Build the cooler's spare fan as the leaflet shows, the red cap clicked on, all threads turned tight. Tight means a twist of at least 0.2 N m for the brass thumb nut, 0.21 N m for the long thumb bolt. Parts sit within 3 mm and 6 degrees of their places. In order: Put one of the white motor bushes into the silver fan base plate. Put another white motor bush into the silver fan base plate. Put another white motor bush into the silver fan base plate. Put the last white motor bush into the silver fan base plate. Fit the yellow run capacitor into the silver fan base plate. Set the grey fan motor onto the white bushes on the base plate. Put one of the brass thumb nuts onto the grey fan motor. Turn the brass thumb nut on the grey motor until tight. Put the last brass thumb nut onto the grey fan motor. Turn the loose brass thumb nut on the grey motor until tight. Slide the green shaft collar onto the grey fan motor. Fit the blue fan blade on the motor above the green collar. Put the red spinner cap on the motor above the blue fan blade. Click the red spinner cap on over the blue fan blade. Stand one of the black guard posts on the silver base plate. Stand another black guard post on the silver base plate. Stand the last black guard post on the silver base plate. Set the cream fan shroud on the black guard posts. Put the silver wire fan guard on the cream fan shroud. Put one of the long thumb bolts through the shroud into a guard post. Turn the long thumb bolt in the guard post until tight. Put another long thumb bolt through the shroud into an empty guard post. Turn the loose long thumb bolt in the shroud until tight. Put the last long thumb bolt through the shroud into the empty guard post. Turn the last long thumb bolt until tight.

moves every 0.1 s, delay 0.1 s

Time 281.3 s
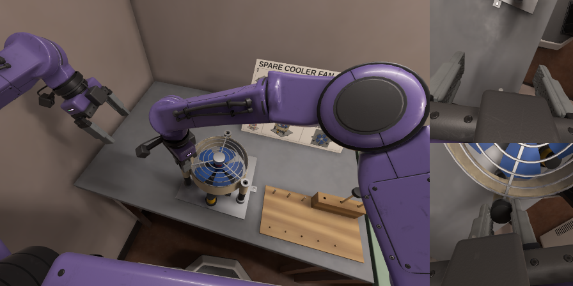C554 R472634320500600500566500425027e541543288 L429606334538593496489500401094e369568263 E508554

R500500501500515500500
R500500501500528500500
R500500501500527500500
hold
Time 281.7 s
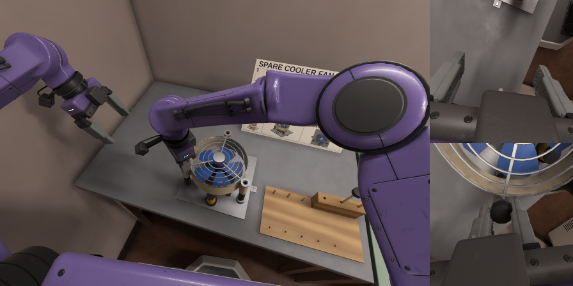C554 R472634319500600500554500416027e540542286 L429606334538593496489500401094e369568263 E508554

hold
hold
R501500501500508499500e499500500
R501500501500514499500
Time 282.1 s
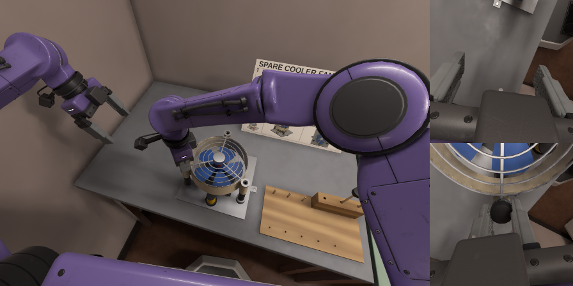C554 R472634319499600500543500410027e539540285 L429606334538593496489500401094e369568263 E508554

R501500501500514499500
hold
hold
hold
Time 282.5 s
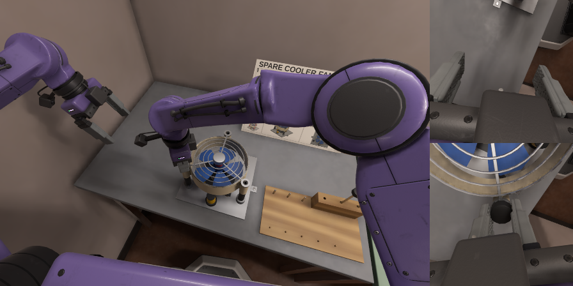C554 R472634319500600500530500405027e538540285 L429607334538593496489500401094e369568263 E508554

R500500501500500500511
hold
hold
hold
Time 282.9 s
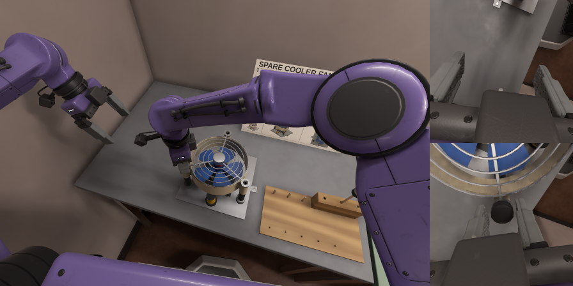C554 R472634320500600500530500405038e538540285 L429607334538593496489500401094e369568263 E508554

R501493499500499500500
R503481499500498500500
R512469498500496500500
R524461495500493500500e530476492
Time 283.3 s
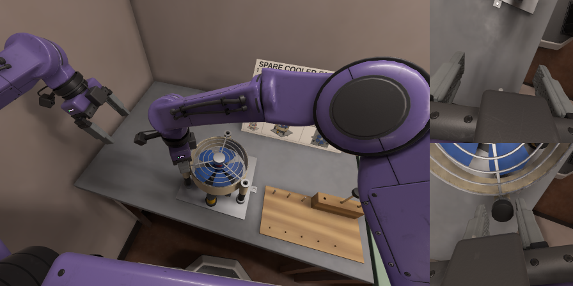C554 R472632319500600500531500405038e539539284 L429607334538593496489500401094e369568263 E508554

R540463493500491500500e543474491
R553473490500488500500e553477490
R562486489500487500500e558482489
R566497488500486499500e560488489
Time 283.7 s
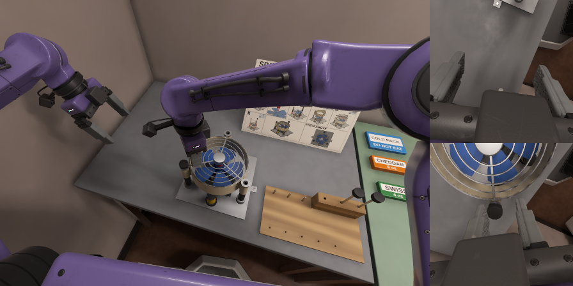C554 R484619318500600500540501408038e552530281 L429607334538593496489500401094e369568263 E508554

R567502488499485499500e560494488
R567505488499485499500e559499486
R566505488499484499500e560503483
R567505488500483499500e560506480
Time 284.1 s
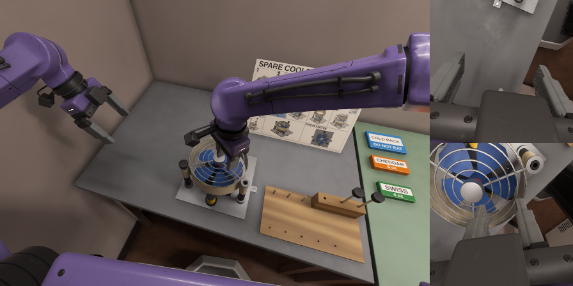C554 R507618314499600500556501417038e573526277 L429606334538593496489500401094e369568263 E508554

R567505488500483499500e559510476
R567505488499483499500e558514472
R567505488499483499500e557518468
R566505488499483499500e555522464
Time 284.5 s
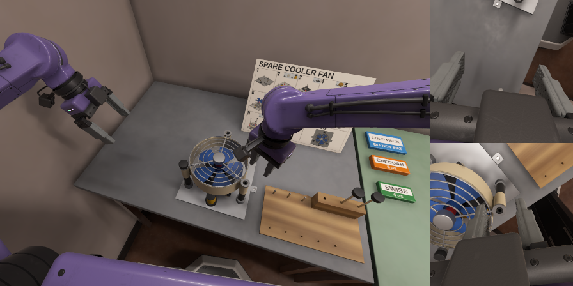C554 R531620310499600501571501430038e595530269 L429606334538593496489500401094e368568263 E508554

R566505488500483499500e552526459
R567506488500483499500e548530455
R567505488500484499500e544535452
R567505488499485499500e540540450
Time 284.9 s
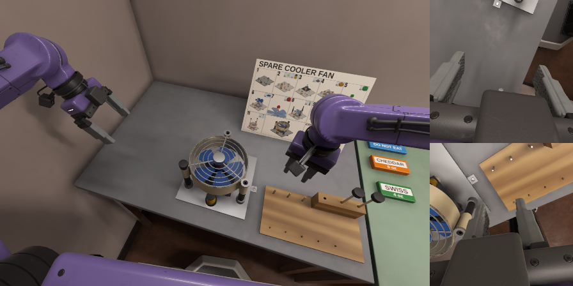C554 R554622307499600501584501446038e615539254 L429606334538593496489500401094e369568263 E508554

R567505488499486499500e534546450
R567506488499487499500e528551450
R563507488499489499500e522557453
R558509489499490499500e515561460
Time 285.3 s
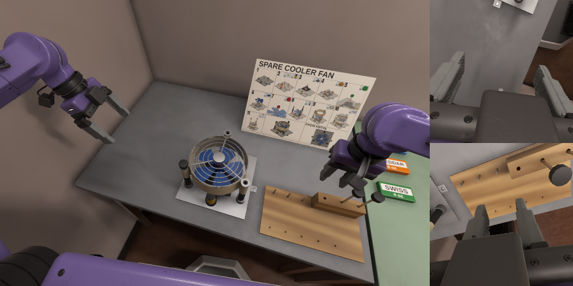C554 R578623303499600500592501462038e628555236 L429606334538593496489500401094e369568263 E508554

R548512491500493499500
R534515494500495498500
R519513496
R508508498
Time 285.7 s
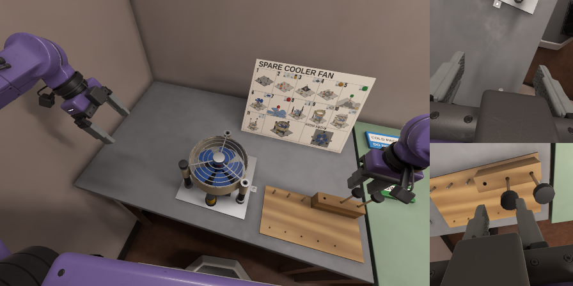C554 R595627300499600501596502471038e632575224 L429606334538593496489500401094e368568263 E508554

R503503499499500499500
hold
hold
R499506499501500499500
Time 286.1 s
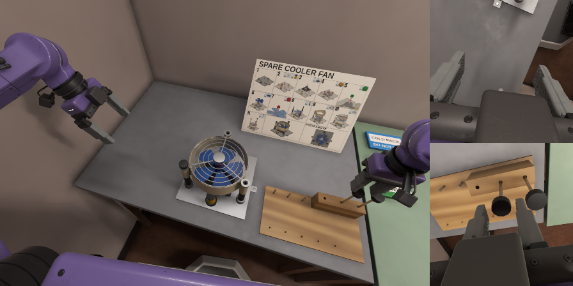C554 R598629299500600500596500472038e632576223 L429607334538593496489500401094e369568263 E508554

R498511498502499499500
R498514497502499499500
R499512498
R500508499501500499500
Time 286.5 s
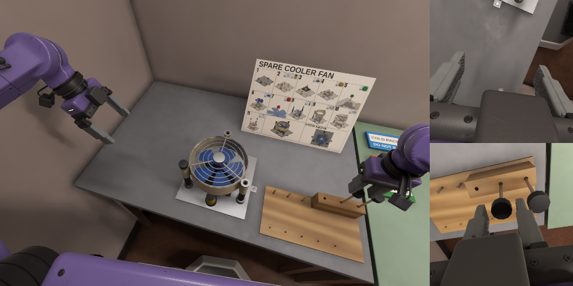C554 R597632299501600502596499473038e632578222 L429607334538593496489500401094e369568263 E508554

R500504500
hold
R500500500500500500482
hold
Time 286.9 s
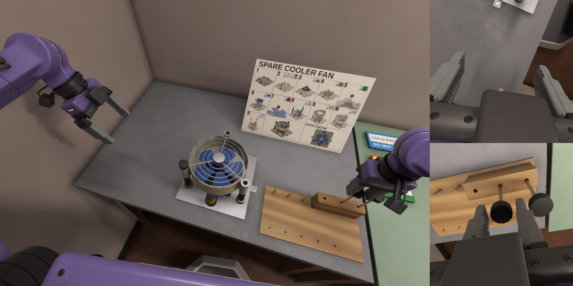C554 R597634299502600502596499473038e632579221 L429607334537593496489500401094e368568263 E508554

hold
hold
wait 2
R500487500
R500473499
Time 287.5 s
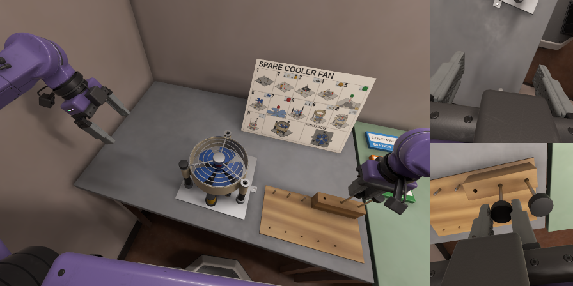C554 R597634299502600502596499473027e632579221 L429607334538593496489500401094e369568263 E508554

R499455499
R499445498500498500500
R497437500500489500500
R493436503499477500500
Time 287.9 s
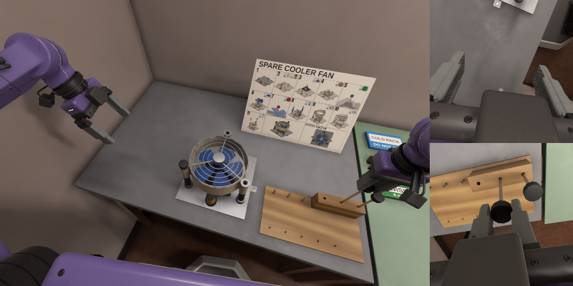C554 R597621298502600503596499473027e632577222 L429607334537593496489500401094e368568263 E508554

R482441510499460500500
R470450517499446500500
R460464523500438500500
R456477526500435500500e485458537
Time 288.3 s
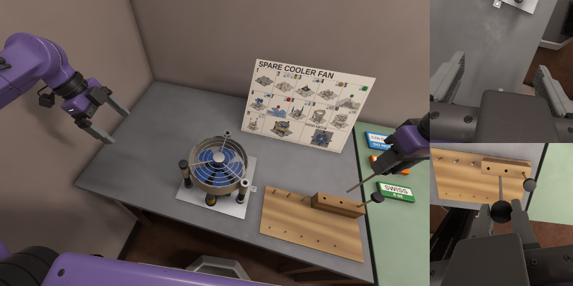C554 R592600301501600502599499515027e631563228 L429606334537593496489500401094e368568263 E508554

R456488528500434500500e484470541
R458495527500433500500
R460498526500433501500
R461499525500434501500
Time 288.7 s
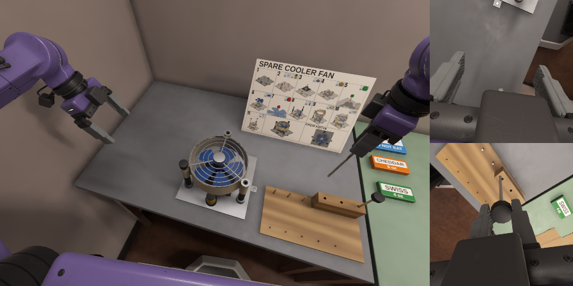C554 R576593310500600501557499582027e625549242 L429606334537593496489500401094e369568263 E508554

R462499525500434501500e483497540
R463499524501434500500e482502540
R463499524501434500500e481506540
R464499524501434500500e479507539
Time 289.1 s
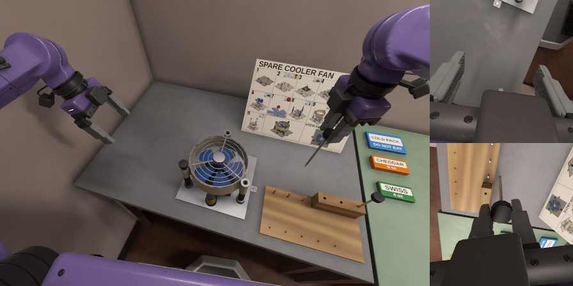C554 R562593319499600499478500598027e618546256 L429606334537593496489500401094e369568263 E508554

R464499524501434500500e477509538
R464499524501434501500e476511537
R463499524501434501500e473514537
R463498525501434501500e471516536
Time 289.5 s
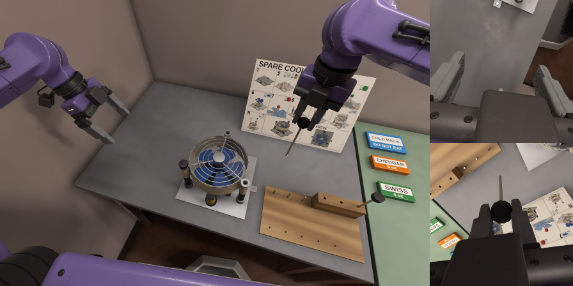C554 R549592327499600499414500551027e609548270 L429606334537593496489500401094e369568263 E508554

R462499526501434500500e466518536
R461499527501434500500e463519534
R459499528501434500500e457521534
R456499529501434501500e452522532
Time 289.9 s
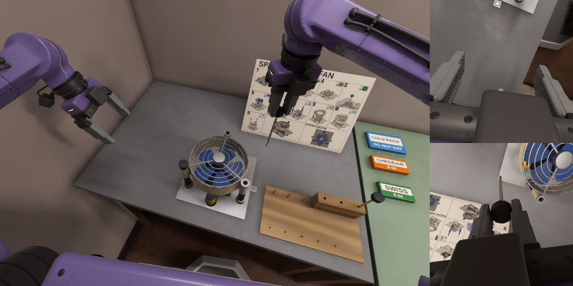C554 R535591336500600498404499471027e597554283 L429606334537593496489500401094e368568263 E508554

R453499532501434501500e445523529
R451501533501437501500e437522526
R454507531502447500500
R462513526502459500500
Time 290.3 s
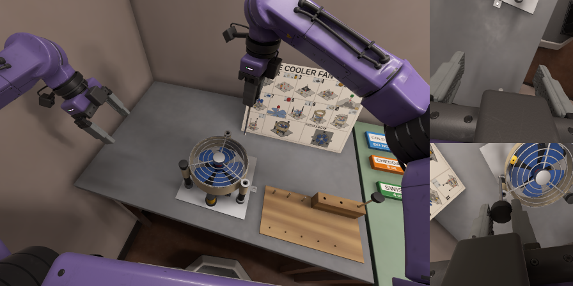C554 R518591346499600498455498411027e577561294 L429607334537593496489500401094e368568263 E508554

R477518516502476500500
R491519508
R501514503
R503507501
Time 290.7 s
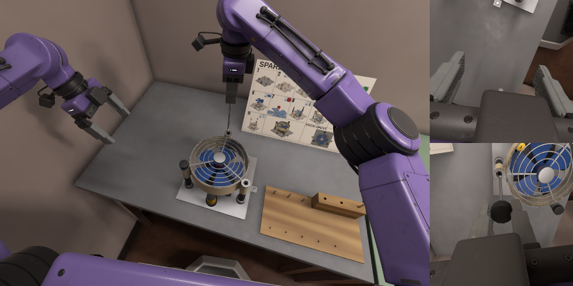C554 R507596353500600499492499400027e564568297 L429607334538593496489500401094e369568263 E508554

hold
hold
hold
R500502500499500500500
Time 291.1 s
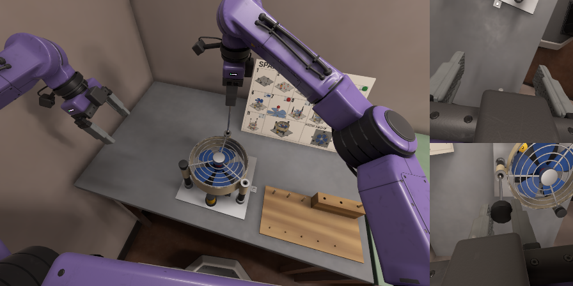C554 R507598353500600500492500400027e564569297 L429607334538593496489500401094e369568263 E508554

R500503500
R500503499499500500500
hold
hold
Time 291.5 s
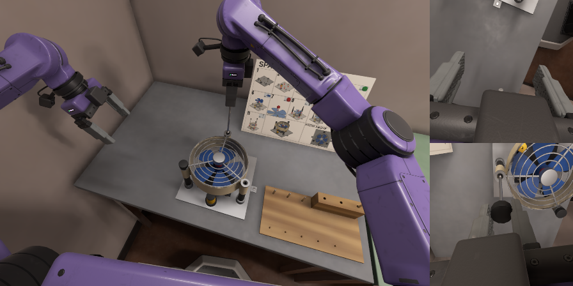C554 R507599353500600499492499400027e564569297 L429607334537593496489500401094e368568263 E508554

R500500500
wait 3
R500500500
R500502500
R500504500
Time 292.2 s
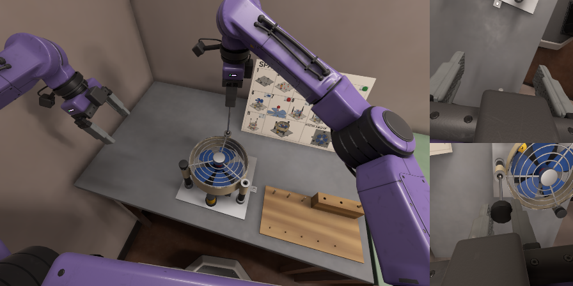C554 R507599353500600499492499400027e564570297 L429607334538593496489500401094e369568263 E508554

R500506500
R500506500
hold
hold
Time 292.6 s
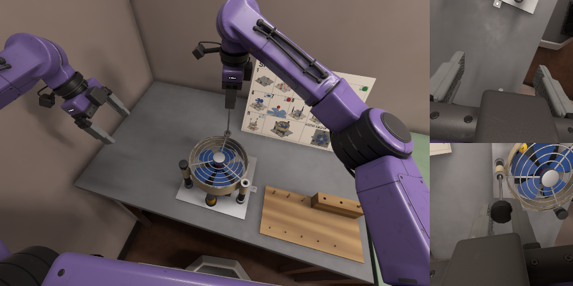C554 R507601353500600498492498400027e564571297 L429607334538593496489500401094e369568263 E508554

R501500500
hold
hold
R500510499
R500521499e502518501
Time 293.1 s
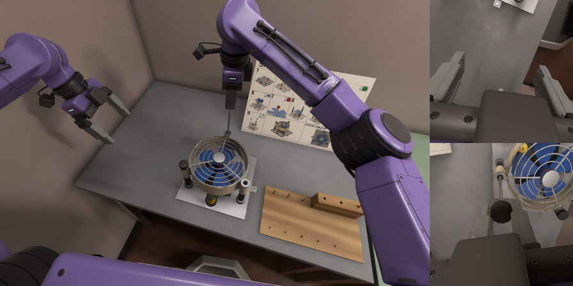C554 R507601353500600499492499400027e564571297 L429607334538593496489500401094e369568263 E508554

R500535499
R500541500
R500546500
R500546500
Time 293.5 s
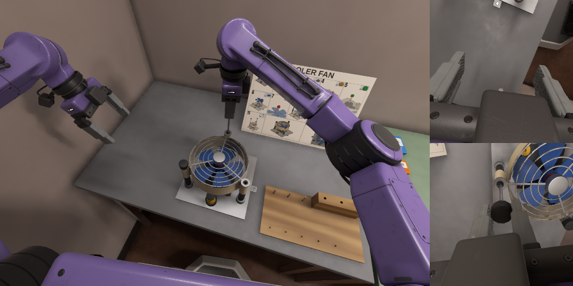C554 R507613353500600498492498400027e565578297 L429606334537593496489500401094e369568263 E508554

R500544500e501529496
R500539500e500526496
R500531499e499521497
R500522499
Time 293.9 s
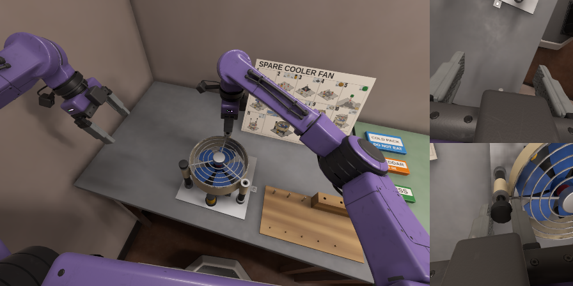C554 R507628353500600498492498400027e566588296 L429606334538593496489500401094e369568263 E508554

R501511500
hold
R500501500
hold
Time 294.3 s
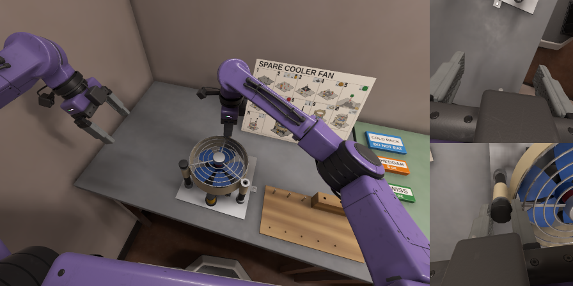C554 R507632353500600499492499400027e566591295 L429606334538593496489500401094e369568263 E508554

hold
R500501500500524500504
R500501500500548500500e504493501
R500501500500566500500
R500501500500568500500e506491501
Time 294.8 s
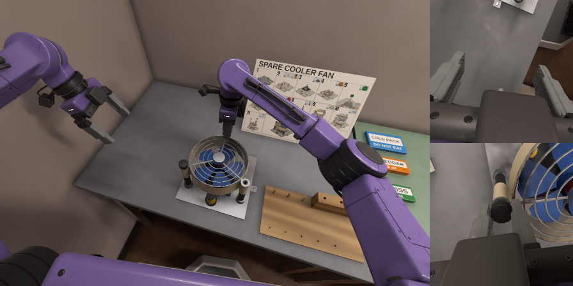C554 R507632353499600499468499405027e567590296 L429606334537593496489500401094e368568263 E508554

R501501500500569500500
R501501500500569500500e506490501
R501501500500569500500
R501501500500569500500e504489501
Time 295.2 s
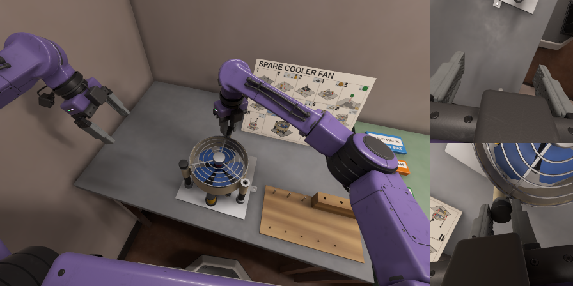C554 R507632353499600500408499462027e569586296 L429606334538593496489500401094e369568263 E508554

R501501500500569500500
R501501500500569500500e502489501
R501501499500569500500
R501501499500569500500e501487501
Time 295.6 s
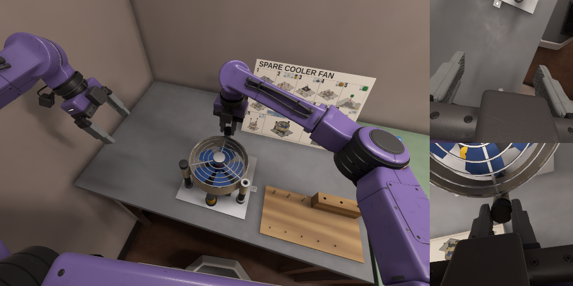C554 R507633353499600501410498544027e571581296 L429606334538593496489500401094e369568263 E508554

R501501499500569500500
R501501499500569500500e500487501
R500501499500569500500
R500501499500569500500e497485500
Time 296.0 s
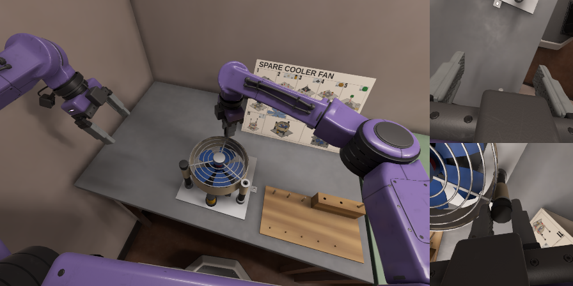C554 R508633353500600502475498597027e571576297 L429607334538593496489500401094e369568263 E508554

R500501499500569500500
R500501499500569500500e495485500
R500501499500569500500
R500501499500569500500e495486499
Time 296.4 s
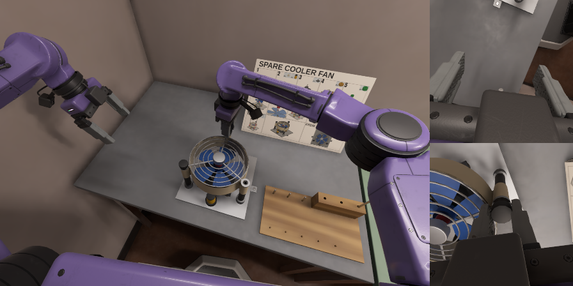C554 R507632353501600501556498583027e569570297 L429606334538593496489500401094e369568263 E508554

R500501499500568500500
R500501499500568500500e494487499
R500500499500569500500
R500500499500569500500e493485498
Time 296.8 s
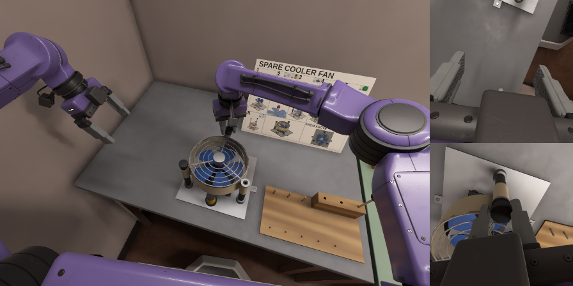C554 R507633353502600500599498512027e567564296 L429606334538593496489500401094e369568263 E508554

R500500499500569500500
R500500499500569500500e492486498
R500500500500569500500
R500500500500569500500e491487497
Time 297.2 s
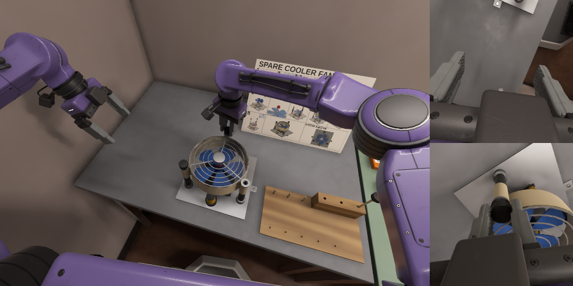C554 R507633353501600499574498433027e564558295 L429607334538593496489500401094e369568263 E508554

R500500500500568500500
R500500499500565500500e484478494
R500500500500545500500
hold
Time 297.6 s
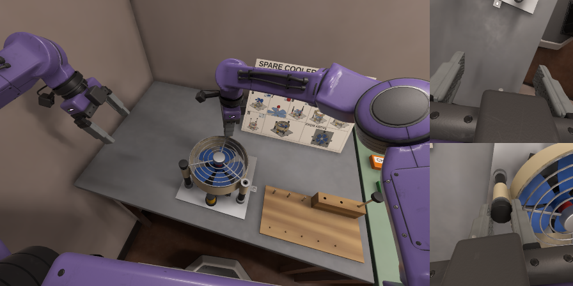C554 R507632353500600498499498400027e560553294 L429606334537593496489500401094e369568263 E508554

hold
hold
R500500500500476500511e496497499
R500500500500452500500
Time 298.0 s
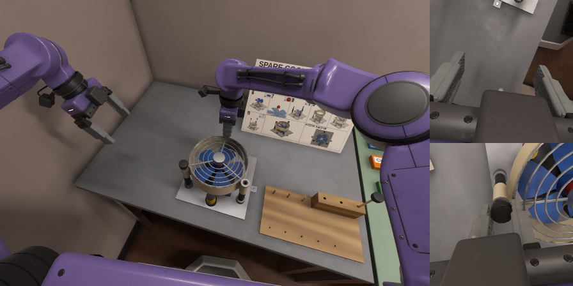C554 R507633353500600498480498402027e558550293 L429607334538593496489500401094e369568263 E508554

R500500500501433500500
R500500499501430500500e513514505
R501500499500429500500
R501500500500429500500
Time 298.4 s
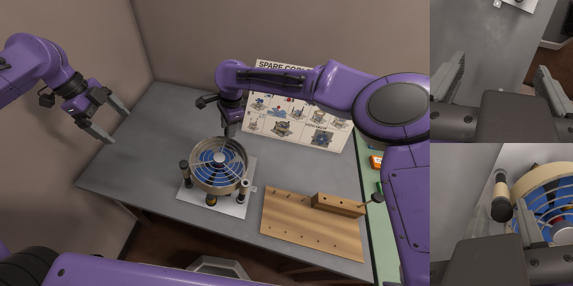C554 R507633353501600499546499411038e560551293 L429607334538593496489500401094e369568263 E508554

R501500500500429500500e513517504
R500500500500429501500
R500500500500429501500
R500500500500429501500e510518503
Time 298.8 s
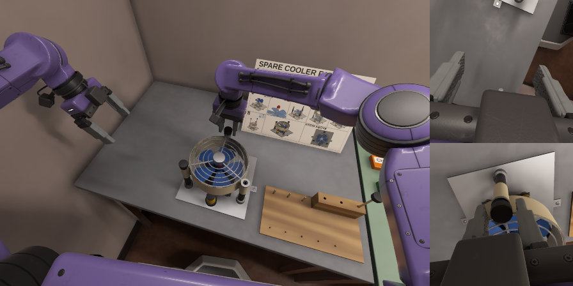C554 R507633353501600500598499479038e565558295 L429606334538593496489500401094e369568263 E508554

R501501500500429500500
R500501500500430500500e508520502
R500500500500430500500
R500500500500429500500e504517502
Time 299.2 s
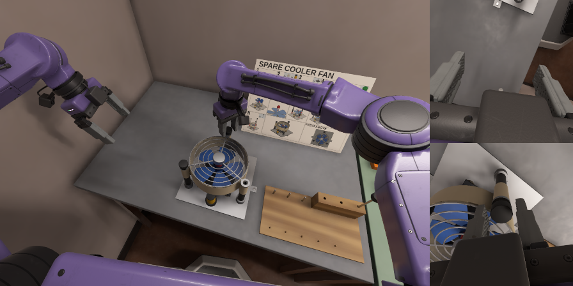C554 R507633353500600500579500562038e568564296 L429606334538593496489500401094e369568263 E508554

R500500500500429500500e505516500
R500500500500429500500e505519500
R500500500500430500500
R500500500501429500500e504518500
